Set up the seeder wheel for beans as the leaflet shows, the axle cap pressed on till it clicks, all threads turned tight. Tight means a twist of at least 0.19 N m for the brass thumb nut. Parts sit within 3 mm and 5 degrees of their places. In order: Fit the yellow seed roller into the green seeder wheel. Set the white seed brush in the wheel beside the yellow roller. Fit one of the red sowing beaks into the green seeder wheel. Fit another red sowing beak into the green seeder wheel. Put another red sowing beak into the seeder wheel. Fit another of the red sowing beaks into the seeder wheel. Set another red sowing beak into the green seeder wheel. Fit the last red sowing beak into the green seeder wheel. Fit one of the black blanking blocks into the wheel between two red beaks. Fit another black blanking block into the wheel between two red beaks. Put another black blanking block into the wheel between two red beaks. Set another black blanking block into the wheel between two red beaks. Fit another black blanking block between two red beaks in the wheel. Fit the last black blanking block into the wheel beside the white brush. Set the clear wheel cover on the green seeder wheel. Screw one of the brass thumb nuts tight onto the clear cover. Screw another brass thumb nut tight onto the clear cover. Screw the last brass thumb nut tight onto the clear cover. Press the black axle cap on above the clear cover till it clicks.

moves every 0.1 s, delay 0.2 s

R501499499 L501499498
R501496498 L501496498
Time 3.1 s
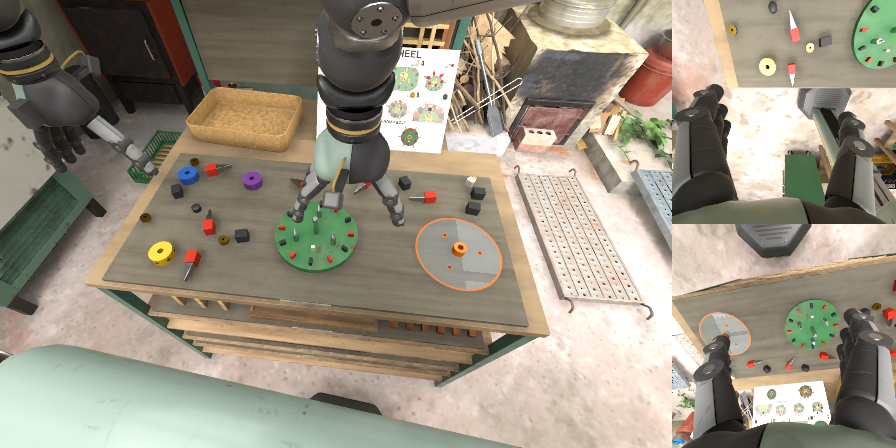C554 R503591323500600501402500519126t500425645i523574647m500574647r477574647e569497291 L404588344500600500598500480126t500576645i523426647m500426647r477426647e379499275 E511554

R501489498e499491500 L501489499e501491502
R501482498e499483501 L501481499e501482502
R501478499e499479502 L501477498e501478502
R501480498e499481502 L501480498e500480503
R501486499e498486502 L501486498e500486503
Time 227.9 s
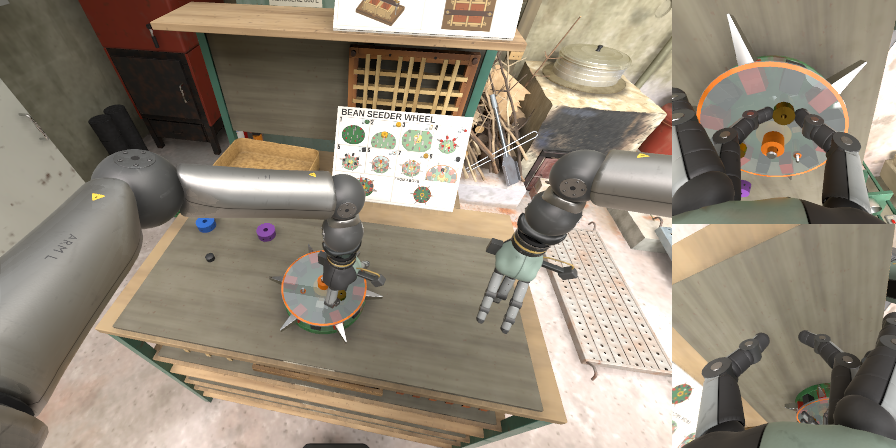C548 R588650338500600500457500410034t500473645i523602629m500525647r477601631e627545286 L501664340500600500455500411021t500520644i523398630m500482646r477399630e436566322 E500548

L500500498501505499500i500506505m500518493r500506505
L500499498500524500500t500488496i500506505r500507505e504492501
L500499499500545500500i500507505r500507505
L500499499500556500500m500518493r500507504
L500499498500558500500m500517493r500507504e506483501
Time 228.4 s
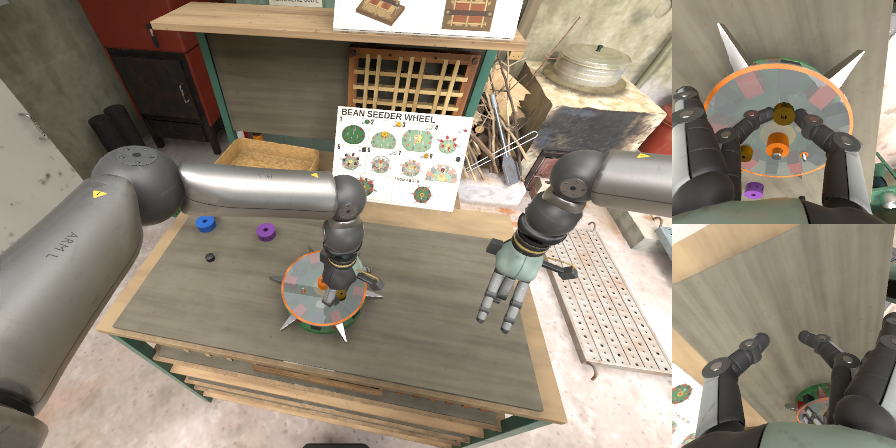C548 R588650338500600500457500410034t500473645i523602629m500525647r477601631e627545285 L501665340499600500436500423019t500520644i523407637m500483646r477408637e436565322 E500548

L500499498500557500500i500503502r500507504
L499499498500558501500i500503502m500517494r500507504
L499499498500557501500e510482501
L499499498499557501500t500489496m500516494r500504502
L498499498499557501500t500490496m500515494
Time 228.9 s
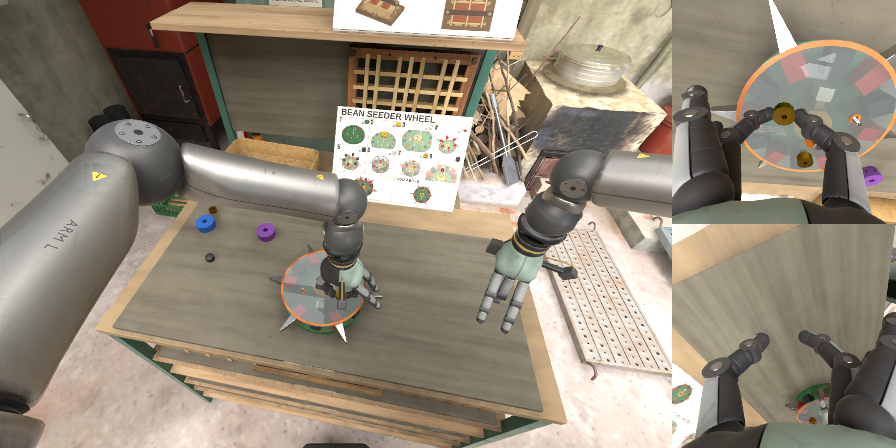C548 R587650338500600500457500410034t500473645i523602629m500525647r477601631e627545285 L501665339500600501402500520019t500520644i523412641m500483646r477418643e439557322 E500548

L498499499500557501500t500490497m500514495r500502501
L497499499500558500500m500515495e512482498
L497499499500558501500r500502500
L497499500500557501500t500491497m500514495
L497499500500556501500t500492497m500512496e505495499
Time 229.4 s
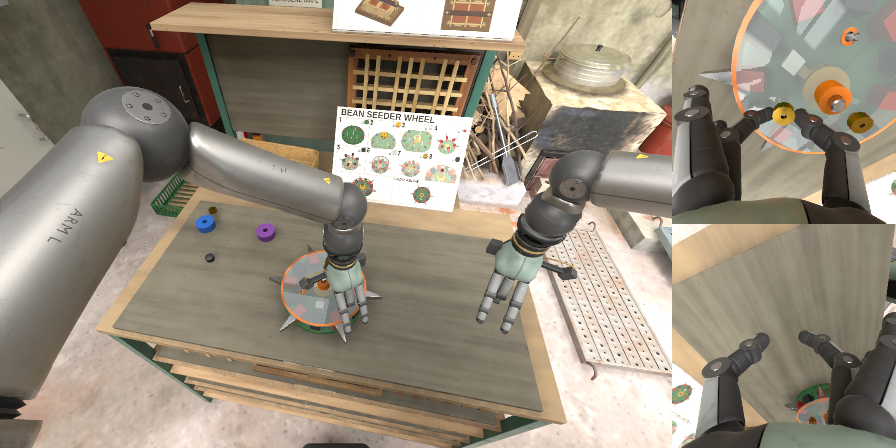C548 R587650338500600500457500410034t500473645i523602629m500525647r477601631e627545286 L501665339500600500470500595020t500519644i523413641m500482646r477421645e444547322 E500548

L496499500500556501500e500501500
L496499501500556501500t500493497e500501500
L496499501500557501500e501501500
L497499501501552501500t500494498m500509497e501501500
L497499501501531500500t500498499m500503499
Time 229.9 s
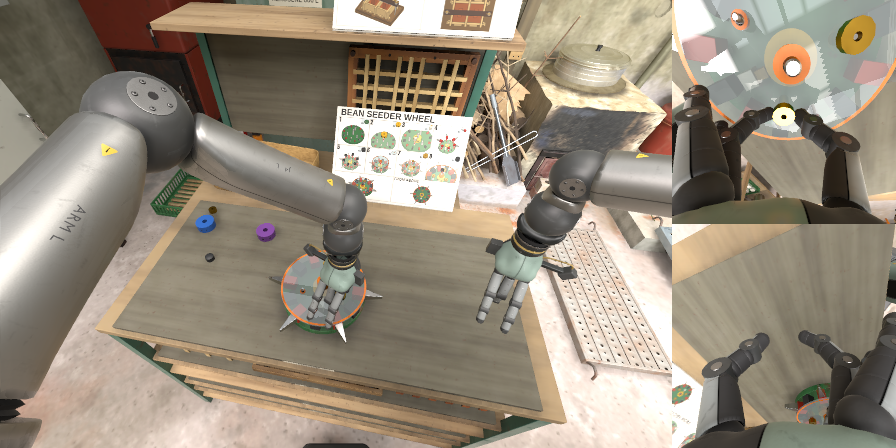C548 R587650338500600500457500410034t500473645i523602629m500525647r477601631e627545286 L501665339500600499569500573020t500520644i523413641m500482646r477423645e447543321 E500548

L497499502501506500500t500499500m500499500
L497500502500479500500t500501500
L498500501500458500500m500499500
L499500499501448499500t500501500m500499500
L500500498501445499500t500503500i500498499m500497500r500497499
